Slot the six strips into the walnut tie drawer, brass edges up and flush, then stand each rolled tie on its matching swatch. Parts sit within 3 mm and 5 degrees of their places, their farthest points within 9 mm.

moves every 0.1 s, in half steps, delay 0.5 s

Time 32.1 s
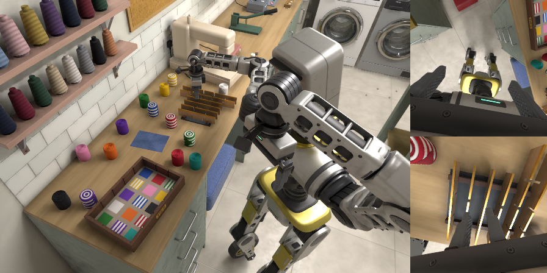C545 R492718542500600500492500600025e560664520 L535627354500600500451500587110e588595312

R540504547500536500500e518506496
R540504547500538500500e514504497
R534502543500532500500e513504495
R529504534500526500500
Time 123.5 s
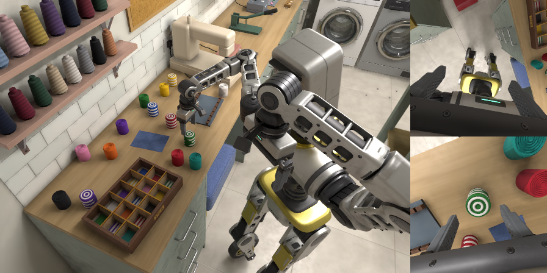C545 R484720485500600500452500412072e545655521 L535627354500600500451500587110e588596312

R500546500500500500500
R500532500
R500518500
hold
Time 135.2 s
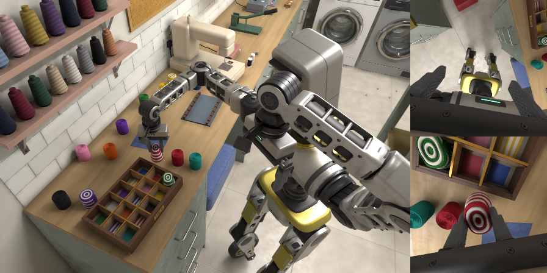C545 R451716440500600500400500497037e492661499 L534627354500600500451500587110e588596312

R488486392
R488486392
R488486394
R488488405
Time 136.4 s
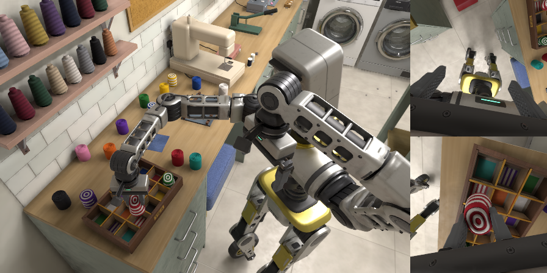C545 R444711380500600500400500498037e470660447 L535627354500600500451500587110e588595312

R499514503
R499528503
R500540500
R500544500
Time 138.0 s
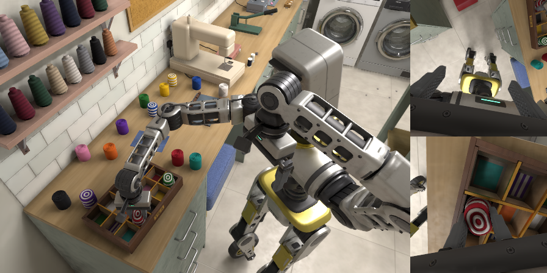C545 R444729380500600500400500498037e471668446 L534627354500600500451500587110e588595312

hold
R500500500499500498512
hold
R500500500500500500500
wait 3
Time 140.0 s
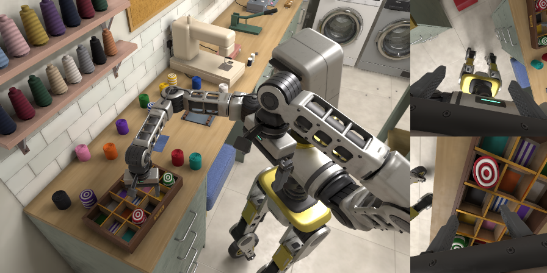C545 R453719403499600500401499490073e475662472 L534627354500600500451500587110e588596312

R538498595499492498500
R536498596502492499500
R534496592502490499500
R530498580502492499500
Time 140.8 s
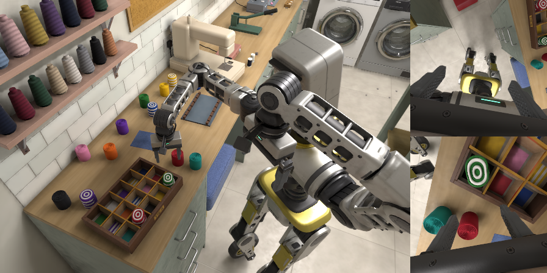C545 R469718445500600500403500475073e503659509 L534627354500600500451500587110e588596312

hold
hold
R500500500
hold
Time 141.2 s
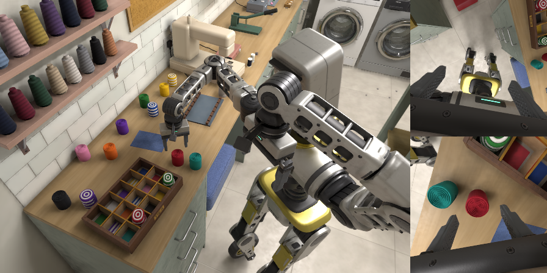C545 R473720455500600500404500472073e513658514 L535627354500600500451500587110e588596312

hold
R500502500
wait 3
R500514500
R499532498
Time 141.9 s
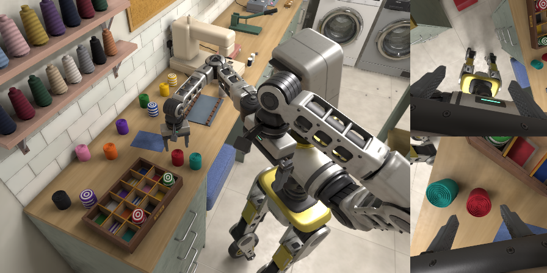C545 R473720455500600500404500472073e513658515 L535627354500600500451500587110e588595312

R501548497
R500554500
R500546500
R500532500
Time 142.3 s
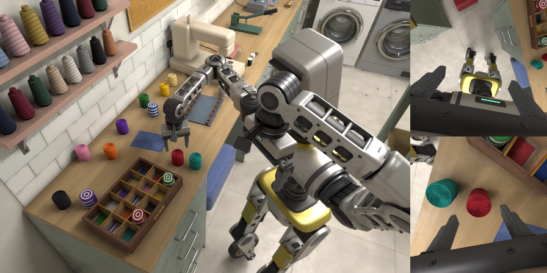C545 R473722455500600500404500472073e513658514 L535627354500600500451500587110e588595312

R500518500
hold
hold
hold
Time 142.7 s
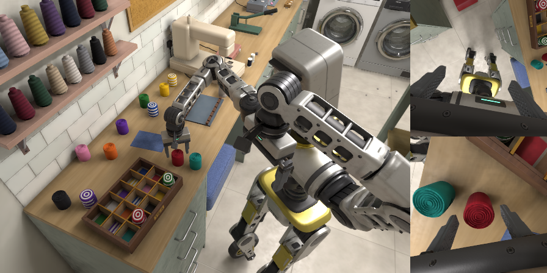C545 R473732455501600500404501472073e511658513 L534627354500600500451500587110e588595312

R500498500500496500464
hold
R500500500500498500500
hold
hold
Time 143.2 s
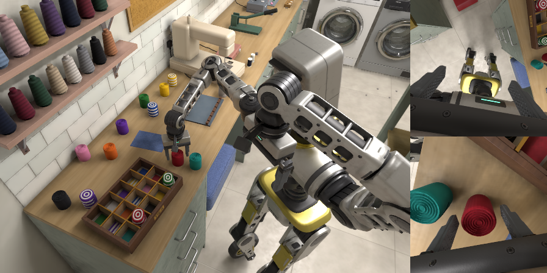C545 R473734455500600500404500472073e510659513 L535627354500600500451500587110e588595312

hold
hold
R500486500
R499470498500498500500
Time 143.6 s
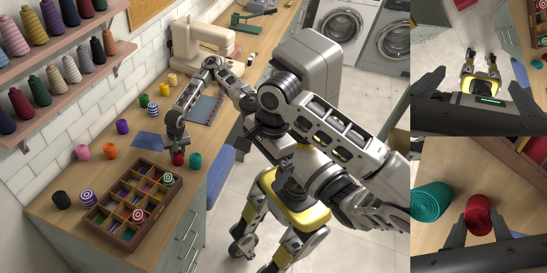C545 R473734455500600500404500470037e510659513 L535627354500600500451500587110e588595312

R495452493500496500500
R487442488500492500500
R470438470500482500500
R458440453500472500500
R452446443500468500500
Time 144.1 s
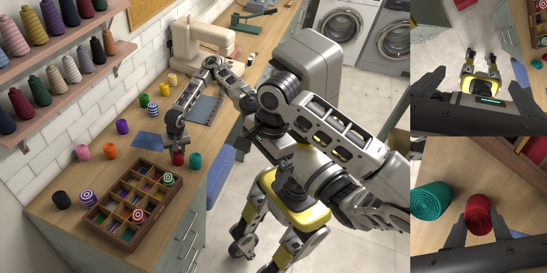C545 R473730455500600500405500469037e511658513 L534627354500600500451500587110e588595312

R454454440500466500500e434500451
R455466437500466500500e437494446 Le501496497
R457476439500468500500
R463486443500472500500
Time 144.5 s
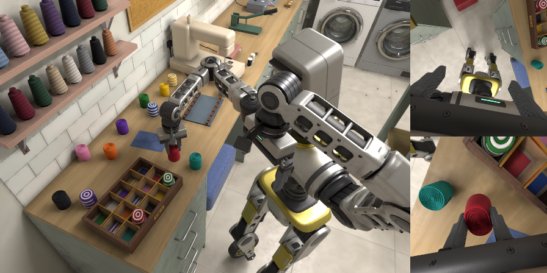C545 R466717447500600500411500455037e505659510 L534627354500600500451500587110e588595312

R471496453500478500500
R481510471501486502500
R491518486
R499514496
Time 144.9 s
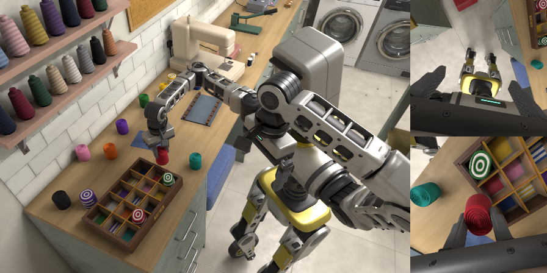C545 R456710434501600500425500434037e491659499 L534627354500600500451500587110e588595312

hold
hold
R500500500
R500502500
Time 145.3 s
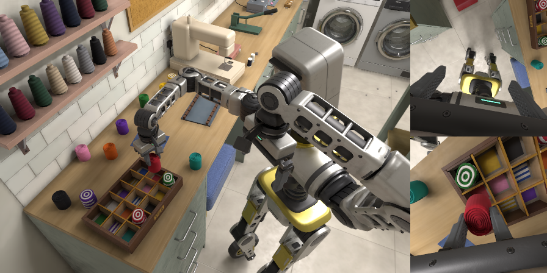C545 R453712428500600500431500428037e486660492 L534627354500600500451500587110e588595312

R500514500
R500526500
R500538500
R500546500
R500548500
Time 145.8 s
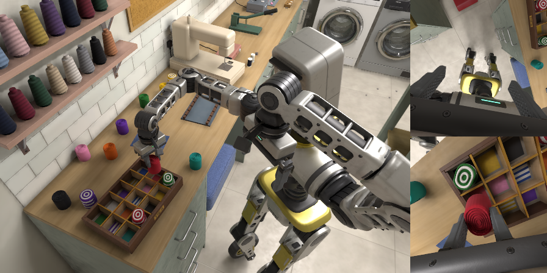C545 R453713428500600500431500428037e486660492 L535627354500600500451500587110e588595312

R502548499
R500540500
R500528500
R500514500
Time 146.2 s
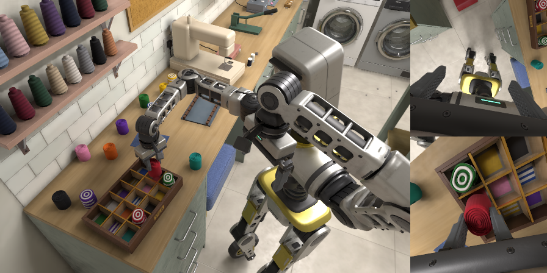C545 R453722428500600500431500428037e486662492 L534627354500600500451500587110e588595312

hold
hold
hold
hold
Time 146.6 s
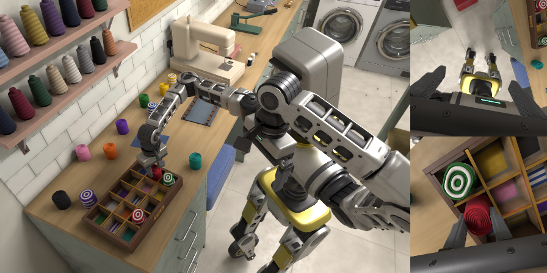C545 R453729428500600500431500428037e485664492 L534627354500600500451500587110e588595312

hold
hold
hold
R500498500500500500512
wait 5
R500484500500500500524
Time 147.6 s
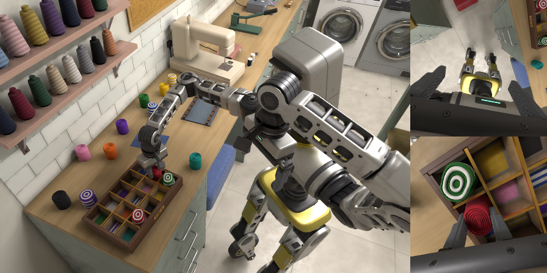C545 R453729428500600500431500428049e485664492 L534627354500600500451500587110e588595312

R499468503e502486506
R490458508498508501500e505484509
R479460514496516501500e505486509
R467474520495526504500
R461490527495532504500
R457496528495536504500
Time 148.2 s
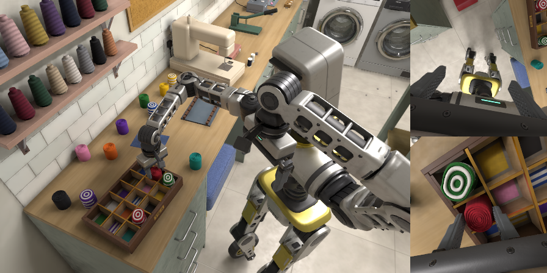C545 R453726428500600500431500428073e486663492 L534627354500600500451500587110e588595312

R457498528495536504500
R456498530492536503500
R456498530492536503500
R457498528492536503500
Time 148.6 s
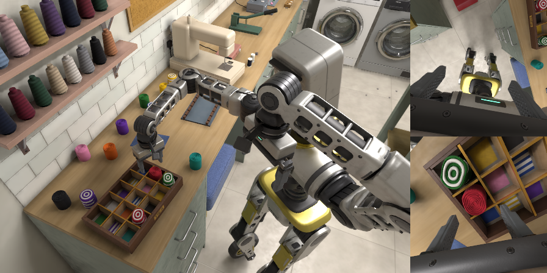C545 R446720433497600497419496442073e487661494 L534627354500600500451500587110e588596312

R457498528492536503500
R457498528492536503500
R457498530492536503500
R457498530492534501500
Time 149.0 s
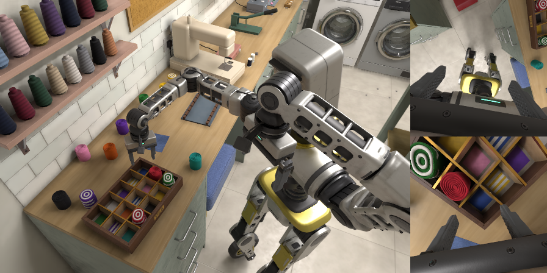C545 R437719439494600493406492467073e489661496 L535627354500600500451500587110e588596312

R457498528490534501500
R456498526490536501500
R457498528492536501500
R457498528492534501500
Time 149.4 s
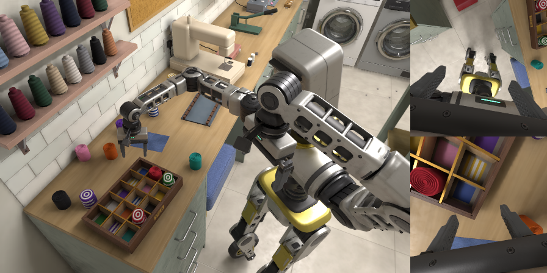C545 R428719445491599490401490490073e489661496 L535627354500600500451500587110e588596312

R457498530489534500500
R457496530489536500500
R457496528489536500500
R457498528489534500500
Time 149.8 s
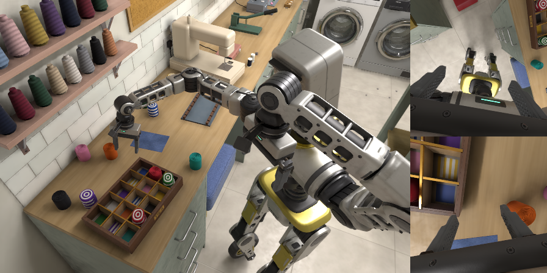C545 R419718451487598486402490518073e488662495 L535627354500600500451500587110e588596312

R457498528489532500500
R462498524489530500500
R469500519491526499500
R479510514495516498500
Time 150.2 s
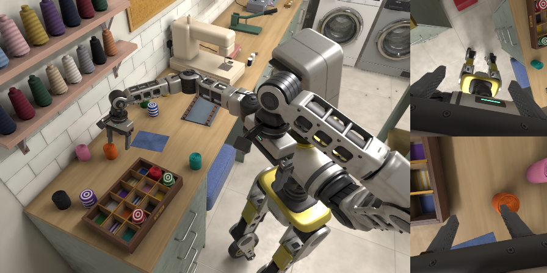C545 R408718458483597482412493547073e486662492 L535627354500600500451500587110e588596312

R488518508497508499500
R495516504498504501500
hold
hold
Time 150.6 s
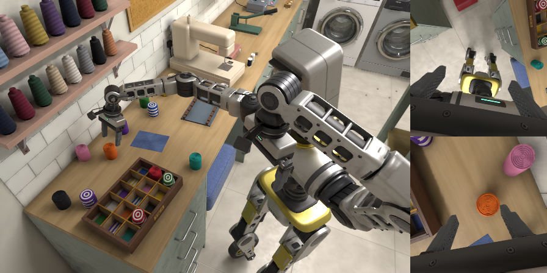C545 R401717463480595478424498565073e482663488 L534627354500600500451500587110e588596312

hold
R497514499
R494530496
R492546494
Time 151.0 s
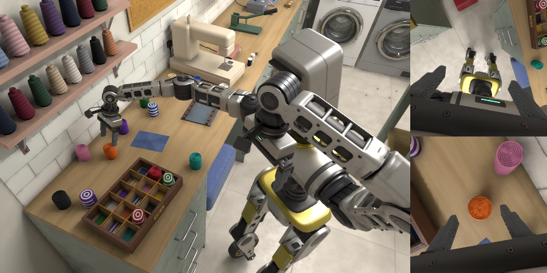C545 R398720465479595477428501569073e482664486 L534627354500600500451500587110e588596312

R493552492
R494546494
R496532495
R497516499
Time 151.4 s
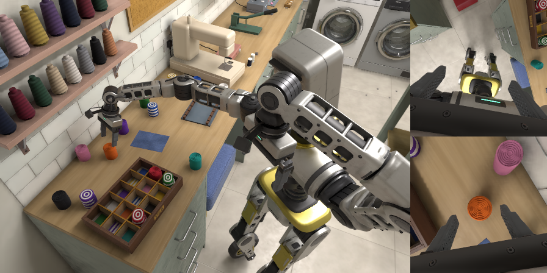C545 R398723464479595477428500569073e481665485 L535627354500600500451500587110e588596312

hold
R500500500
hold
R500500500500500500464
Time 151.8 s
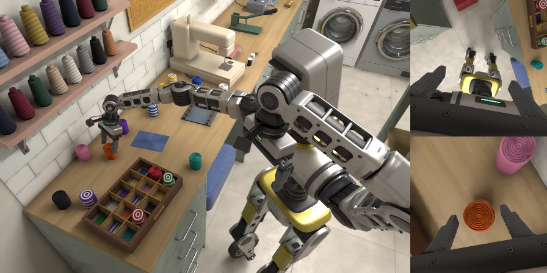C545 R397732463479595477428500569073e479670481 L534627354500600500451500587110e588596312

R500500500500498500500
R500500500500496500500
R500500500500496500497
hold
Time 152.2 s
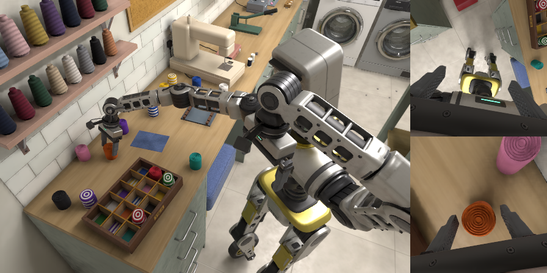C545 R396733463479595477428500569072e479670480 L535627354500600500451500587110e588596312

hold
R500484500
R501466496500502500500
R503452480502504499500e505472513
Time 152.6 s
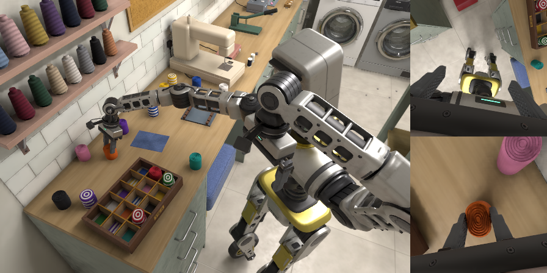C545 R396733463479595477426500568036e479670480 L535627354500600500451500587110e588596312

R509446459502508499500
R514450431500514500500
R518458411500518500500
R521462402502518499500
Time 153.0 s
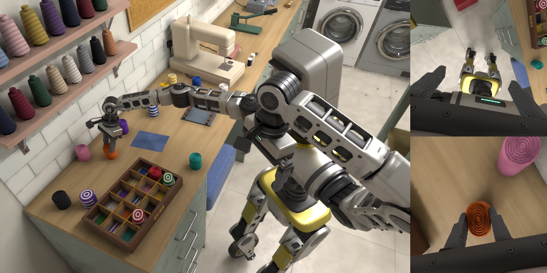C545 R396730463479595477426500568035e479668481 L534627354500600500451500587110e588596312

R524466400501518497500
R529470401499520498500
R534472403500520500500
R538476404500520500500
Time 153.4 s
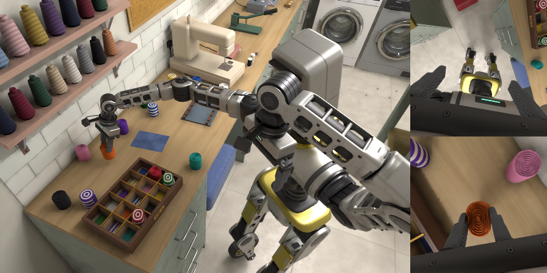C545 R400718446477595480434500576035e480663483 L535627354500600500451500587110e588596312

R543480404500520500500
R547484405498520501500e487488464
R552488407498520501500e487486462
R557492410500520500500
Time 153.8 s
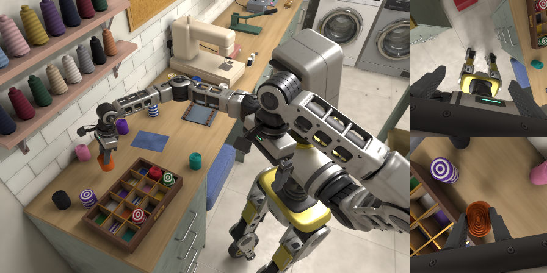C545 R405713427475596484444500583035e477660478 L534627354500600500451500587110e588596312

R559496414500520500500
R554498424498518501500
R546502439498516501500
R531512462500510500500
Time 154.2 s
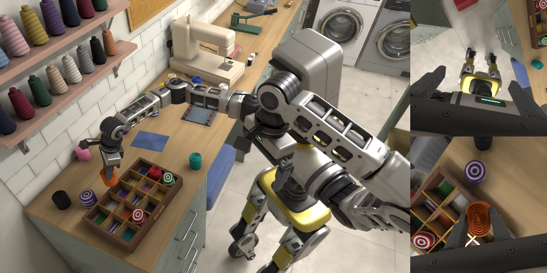C545 R416709406473595487457500590035e474658471 L535627354500600500451500587110e588595312

R516522480500504500500
R506516492
hold
hold
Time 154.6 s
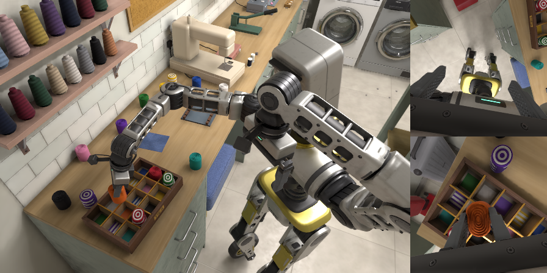C545 R427708390471595491470500595035e472657461 L535627354500600500451500587110e588595312

R500512500
R498528501
R498540501
R500546500
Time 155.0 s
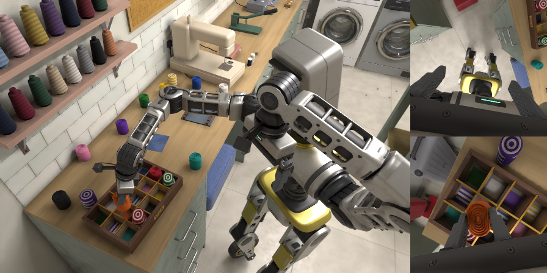C545 R429711387471595491472500596035e471658459 L534627354500600500451500587110e588595312

R502550499
R500546500
R500538500
R500528500
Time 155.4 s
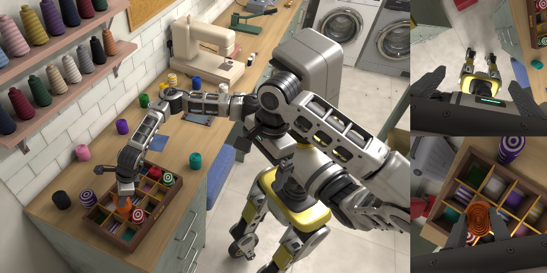C545 R429718387471595491472500596035e471661459 L534627354500600500451500587110e588595312

R500516500
R500504500
hold
hold
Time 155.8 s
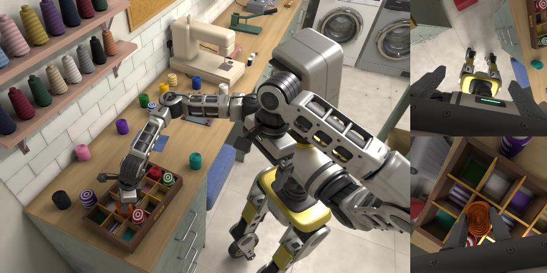C545 R429727387471595491472500596035e471665458 L534627354500600500451500587110e588595312

R500498500500500500514
hold
hold
hold
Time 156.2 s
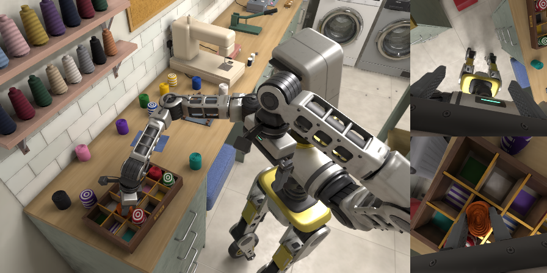C545 R429729387471595491472500596035e472666458 L535627354500600500451500587110e588595312

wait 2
R500484500500500500523
R503466503
R514458514500492500500e502474525
R528460531499482498500
R544474548497474497500
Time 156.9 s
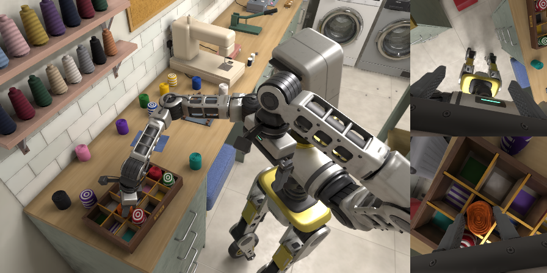C545 R429728387471595491472500596049e472666458 L535627354500600500451500587110e588595312

R555492559496466495500
R560500564496462495500
R561500565495462498500
R561498565496464499500
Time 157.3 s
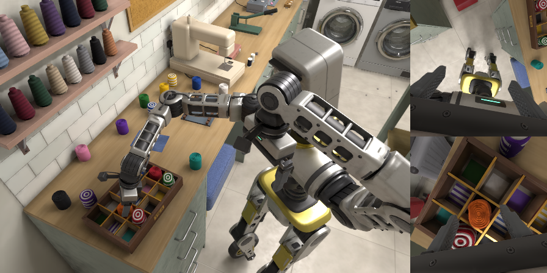C545 R432720390472595489466501594072e472661464 L534627354500600500451500587110e588596312

R561498565496464499500
R560500564493462498500
R560500564494462500500
R560498564492464503500
